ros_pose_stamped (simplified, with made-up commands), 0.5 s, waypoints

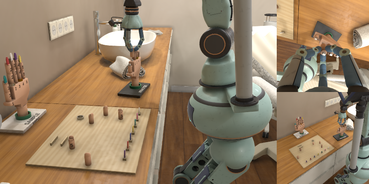R 328 -112 218, 1 -1 -100, -24 -97 1, 12, tips 0 -12 146, 14 8 146, -12 8 146. Base. Camera 150 1108 482, 12 -93 -36, -99 -12 -1
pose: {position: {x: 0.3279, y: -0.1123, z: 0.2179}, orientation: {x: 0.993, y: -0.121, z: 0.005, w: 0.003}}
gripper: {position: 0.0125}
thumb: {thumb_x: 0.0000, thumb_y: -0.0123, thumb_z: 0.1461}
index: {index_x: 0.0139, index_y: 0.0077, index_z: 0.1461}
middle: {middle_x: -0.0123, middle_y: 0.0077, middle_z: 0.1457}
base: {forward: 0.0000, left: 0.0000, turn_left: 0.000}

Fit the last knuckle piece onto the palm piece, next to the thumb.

pose: {position: {x: 0.3280, y: -0.1124, z: 0.1964}, orientation: {x: 0.992, y: -0.130, z: 0.010, w: 0.004}}
gripper: {position: 0.0000}
thumb: {thumb_x: 0.0010, thumb_y: 0.0047, thumb_z: 0.1361}
index: {index_x: -0.0094, index_y: -0.0060, index_z: 0.1300}
middle: {middle_x: 0.0088, middle_y: -0.0044, middle_z: 0.1316}
base: {forward: 0.0001, left: 0.0000, turn_left: 0.000}
